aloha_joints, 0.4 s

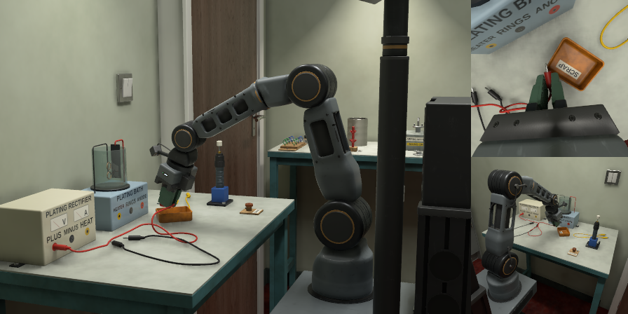R joints 3 8 110 -5 39 13, 524 -33 64, 39 -8 -92, -21 -98 -1, 10. Torso joints 345. Base. Camera -190 1320 416, 36 -92 -16, -93 -36 -1
[0.047, 0.134, 1.928, -0.093, 0.682, 0.226, 0.11, 0.345, 0.000, 0.000, 0.000]

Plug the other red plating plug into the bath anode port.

[0.185, 0.177, 1.890, 0.131, 0.684, -0.274, 0.00, 0.345, 0.000, 0.000, 0.000]
